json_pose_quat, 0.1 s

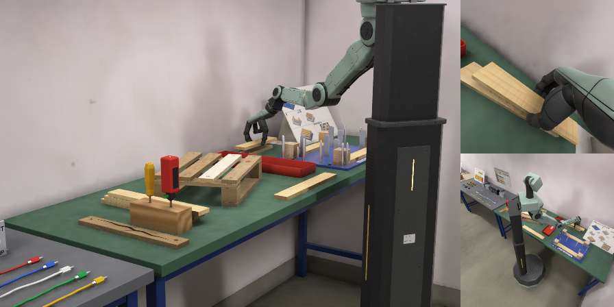R 803 213 899, 0 0 -100, 77 64 0, 48, tips 20 22 148, 30 90 150, 8 90 150, -13 48 75. Base. Camera -2083 1261 1496, 93 -30 -21, -30 -95 0
{"arm": {"position": [0.803, 0.213, 0.899], "rotation": [0.000, -0.423, -0.906, 0.001], "gripper": 0.048, "thumb": [0.020, 0.022, 0.148], "index": [0.030, 0.090, 0.150], "middle": [0.008, 0.090, 0.150], "ring": [-0.013, 0.048, 0.075]}, "base": [0.000, 0.000, 0.000]}

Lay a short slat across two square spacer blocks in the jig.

{"arm": {"position": [0.801, 0.207, 0.936], "rotation": [-0.007, -0.435, -0.901, -0.009], "gripper": 0.033, "thumb": [0.023, 0.061, 0.137], "index": [0.029, 0.069, 0.145], "middle": [0.007, 0.070, 0.144], "ring": [-0.013, 0.048, 0.073]}}
